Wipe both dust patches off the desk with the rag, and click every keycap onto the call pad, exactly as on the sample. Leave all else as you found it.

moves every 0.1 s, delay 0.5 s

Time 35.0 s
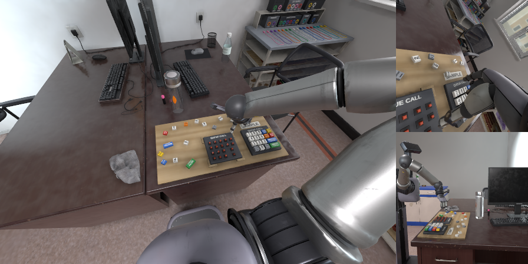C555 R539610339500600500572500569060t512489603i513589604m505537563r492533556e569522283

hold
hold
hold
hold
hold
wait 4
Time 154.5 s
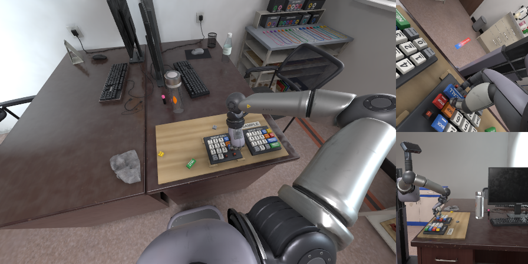C555 R535627324496599516522517404007t513524605i513551606m506537555r492535548e580549296

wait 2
R499501496505500501500
R499503494509500501500
R499506493511500502500
R499506495511500502500
R499508497
R499508498
hold
R499504499
hold
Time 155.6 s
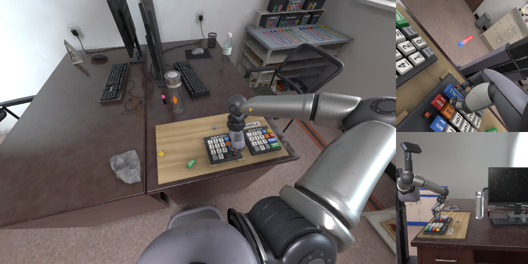C555 R535628323495597524522525406007t513524605i513551606m506537555r492535548e583550293

hold
hold
hold
Rt500504499i500496499
R499499500500501501500t499500500i500499500
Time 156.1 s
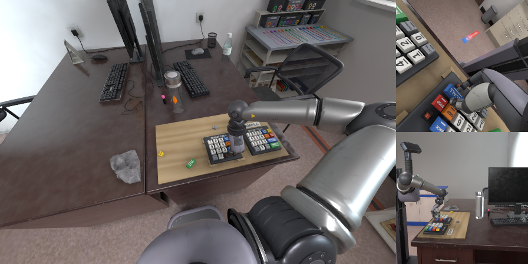C555 R535630322494595529521530407007t513524605i513551606m506537555r492535548e584551293

Rt500498500i500501500
R499498500500500500500t500497500i500503500
R499496500t501497500i500504500
R499492499t500497500
R500485498t500497500i499503500
R500480497t500500499i500503500m500500502r500500502
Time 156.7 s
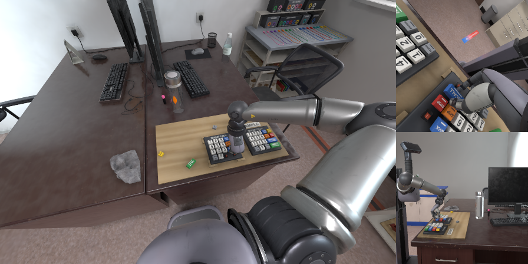C555 R535631322493595529521530407009t512522605i513552606m506537555r492535548e584551293

R500482498t500502500i500502499m500500504r500499504
Ri500501499r500499505
Rm500501503r500499504
Rm500500502r500500503
Ri500499500
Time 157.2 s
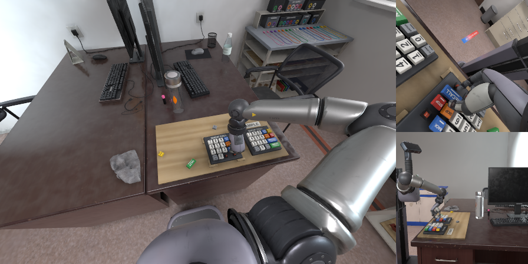C555 R535627322493595529521530407015t513519604i512557606m506537555r492535549e585550291

Rm500500502
R498499499500501500500t500495500i500504500
R488499497497506499500t500487500i500513500m500500502
R474499493494513499500t500481500i500519500
R455500488491523499500
R439500484489532500500
R429500481488537501500
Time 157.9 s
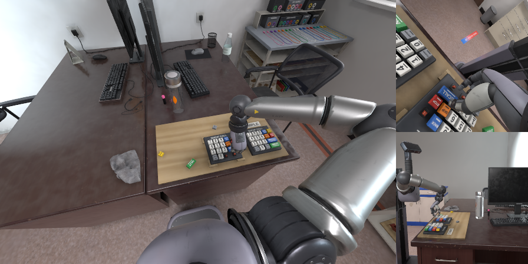C555 R535624322493595529521530407013t513521605i513557605m506537560r492534555e585550291

R424499479488540502500
R422499478489541503500
R424502479489541504500
R434518481489536505500
R447533485490530506500
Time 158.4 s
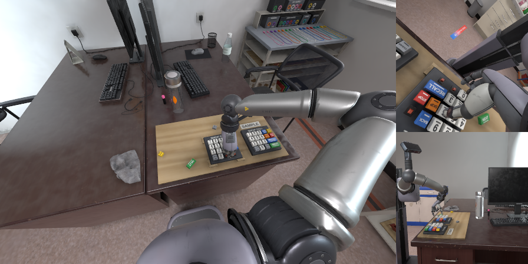C555 R522624318501598521498521402042t513502605i513577605m506537562r492534555e575546299

R466532490493519505500
R481521495496511504500
R492509498
hold
hold
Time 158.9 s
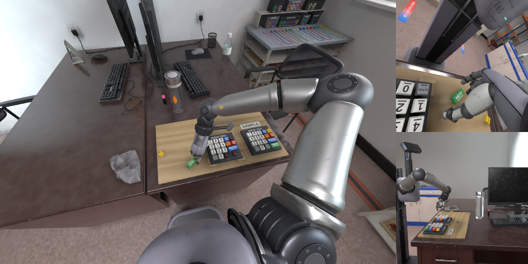C555 R495627310504600505450506414043t513501605i513577605m506537562r492534555e562546308

hold
R499507499t500503500i500495500
R499514499t500504500i500494500
R499514499t500504500i500494500
Rt500503500i500494500
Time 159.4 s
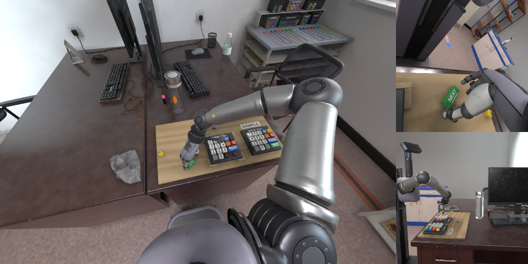C555 R488634308500600500438500421043t513501605i513577605m506537562r492534555e560550310

Rt500503500i500495500
Rt500503500i500495500
Rt500503500i500495500
R500498499t500504500i500495500
R499487499t500504500i500495500
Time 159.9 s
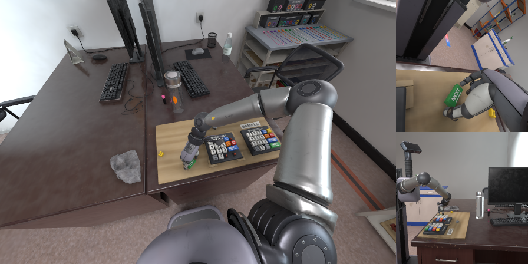C555 R488637308500600500438500421035t513505605i513570605m506537562r492534555e559552311

R500475499t500503500i500497500
R504464500500493500500t500507500i501494499m500500498r500500498
R510462501500484500500m500500497
R519471503500471500500t500508499i501492499r500500498
R526483505500461500500m500500497r500500498
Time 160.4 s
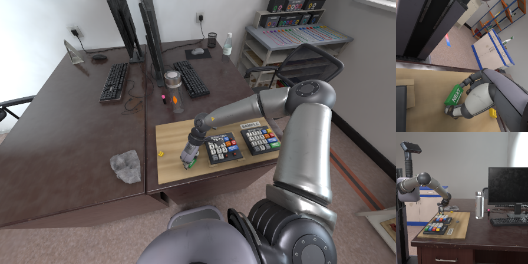C555 R489637308500600500438500421029t513508605i512564605m506537562r492534555e559552311

R531492506500454499500r500500498
R533497506500450499500m500500497r500500498
R534498506500449499500
R534499506500448500500t501508500m500500497r500500498
R534499506500449500500
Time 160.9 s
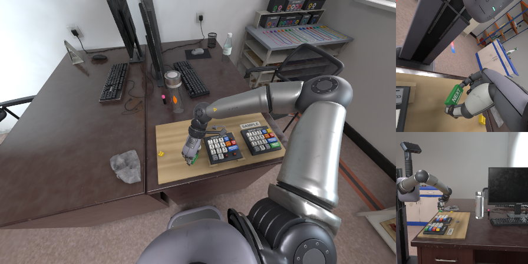C555 R493626309500600500459500409028t513509604i513563605m506537559r492534552e561548309

R534500506500449499500
R534499506500449499500r499501499
R534499506500448499500
R534499506500448499500
R534499506500449499500e516496491
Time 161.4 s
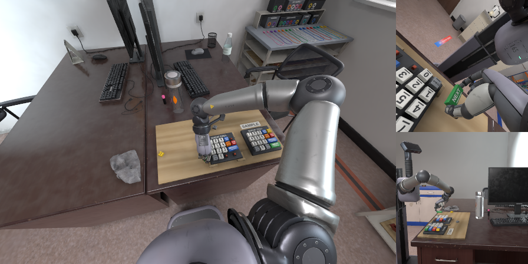C555 R506625311499600500524500403028t513509604i513563605m506537555r492534550e559548310

R534499506500449499500
R534499506500449500500
R534499506500449499500
R533500506500450499500
R529503505500456499500
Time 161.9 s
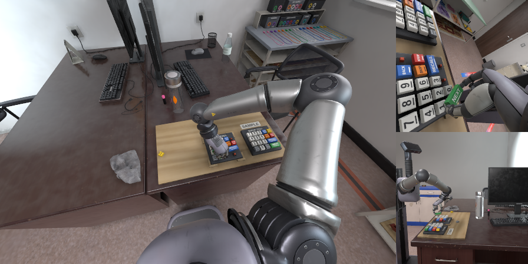C555 R518625314500600500576500435028t513509605i513563605m506537554r491535549e560547309

R522506504500465499500
R513506502500477500500
hold
R502501500
hold
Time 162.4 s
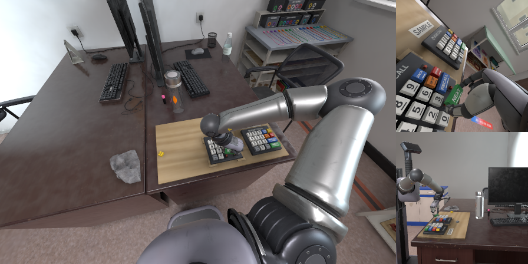C555 R533625317500600500600500502028t513509605i513563605m506537554r491535549e572546301

hold
hold
R501501499
R502503499
R502506499
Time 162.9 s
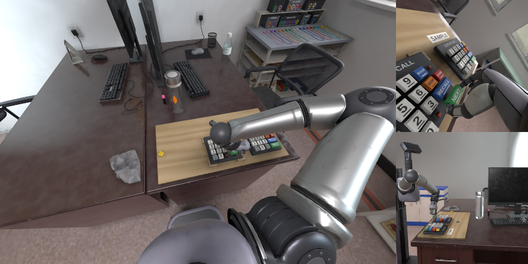C555 R537627317500600500597500522028t513509605i513563605m506537554r491535549e577547298

R501507499
R500509499
R499509499
R499507499
hold
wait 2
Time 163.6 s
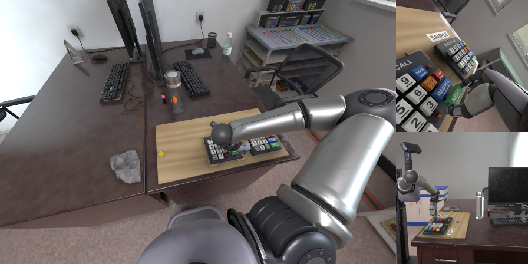C555 R537628317500600500597500522028t513509605i513563605m506537554r491535549e577548298

hold
Rt500504500i500496500
R499499500500501500500t499500500i500499500
Rt500498500i500501500
R500499500500500500500t500497500i500503500
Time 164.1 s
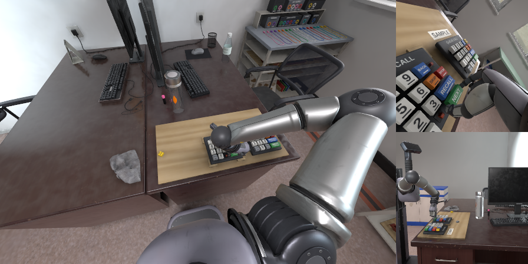C555 R537631317500600500598500522028t513509605i513563605m506537554r491535549e576548299

R500496500
R500492500i500502500
R499485499t500502500i500503500m500500504r500499503
R499480499t500503500m500500505r500499505e506497492
R499482499m500500505
Rm500500504r501500504
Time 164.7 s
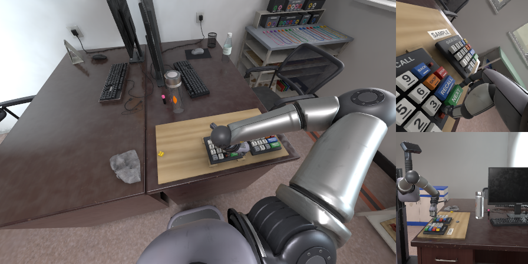C555 R537631317500600500598500522032t513507605i513566606m506537554r491535549e576548299

Rm500500503
hold
hold
R493499513500505502500t499504500i500497500
R486498528499512504500t499505500i500496500
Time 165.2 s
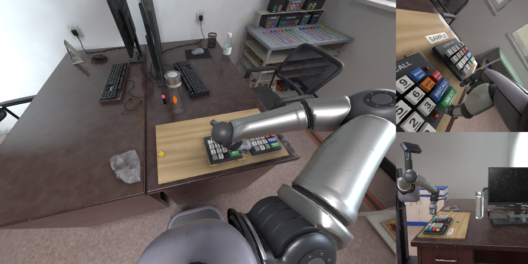C555 R537625317500600500598500522031t513508605i513569606m506537560r491534554e578547297

R476498551499521506500i500496500
R467499569500529507500t500503500i500497500
R461499580501534508500t501507499i501492499m500500498r500500498
R459503583502536509500t500502500i500497500m500500501r499500500
R463518573502532509500i500501500
R470533559503526509500t500498500r500500501
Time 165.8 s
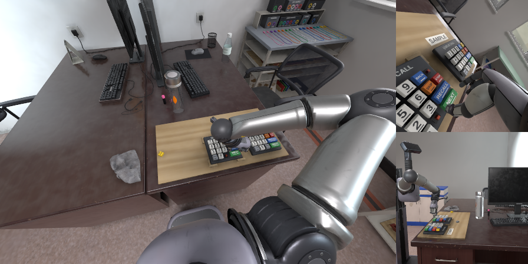C555 R536624320498600500598502518027t512511605i513567606m506537562r492534555e577547298

R481532537
R490521520i500501500
R496509507
R499502501501501501500
hold
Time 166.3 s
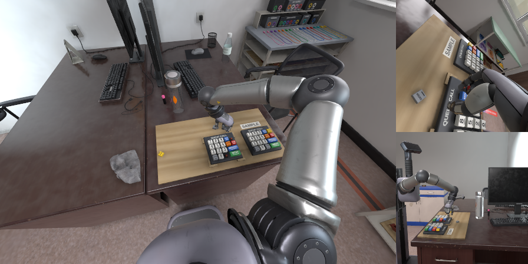C555 R522627350488599503596512473021t513516605i513562605m506537562r491534555e554551313

hold
R500506499t500504500i500495500
R500512498t500505500
R501513498i500495500
R500509499t500504500i500494500
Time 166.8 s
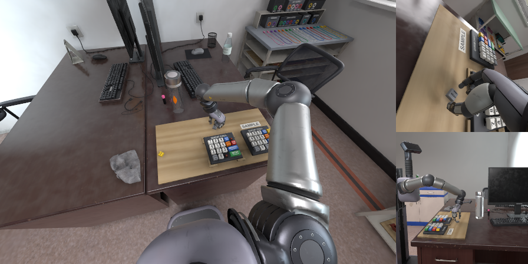C555 R518634358484599506592517464022t513515604i513564605m506537563r492534555e550556315

R500504499t500504500i500495500
Ri500494500
Rt499504500i500494500
Rt500504500i501494500
Rt500500499i500498499
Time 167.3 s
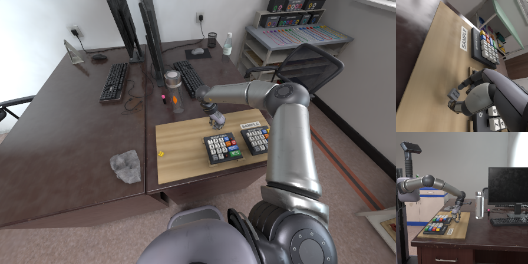C555 R518637358484598506592518464015t513519604i513558606m506537563r492534555e550557315

R498499500t501504499i501494498m500500499
R498489500t501507498i501492497m500500497r500500497
R499476498500502500500i501493498
R501464488500507500500t501508498m500500497
R504461476500515500500m500500497r500500498
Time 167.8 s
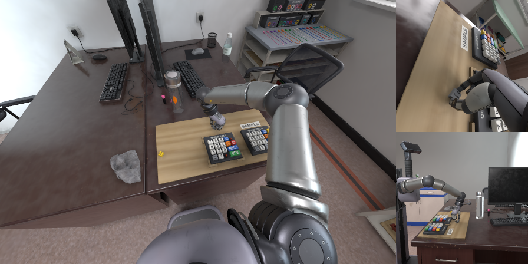C555 R518637358484598506592517464009t513523605i513552606m506537563r492534555e550557316

R508470459500525500500r500500498
R510482445500534500500m500500497r500500498
R512492435500541499500e541495480
R512497431499544499500t500507499m500500497r500501498
R513499429499546500500
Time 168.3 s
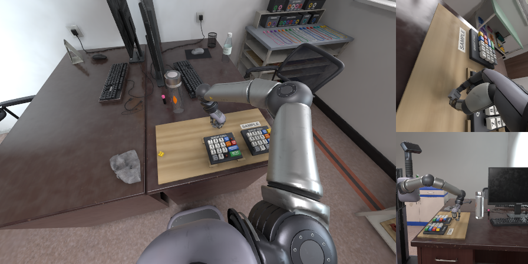C555 R518631356484598507590518461008t513523604i513551605m506537559r492534552e553553313

R512500430499545500500
R510503438499539500500
R508506450499531500500
R505506468499520500500
R502504483
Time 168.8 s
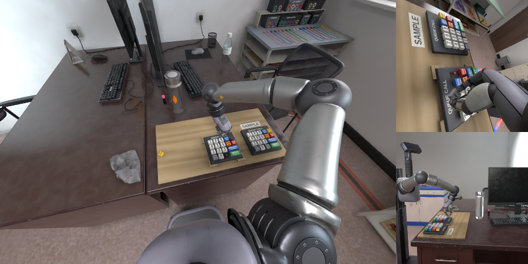C555 R523625336489598514563518424008t513523604i513551605m506537555r492535549e568550306

hold
hold
hold
hold
R500502496504502501500
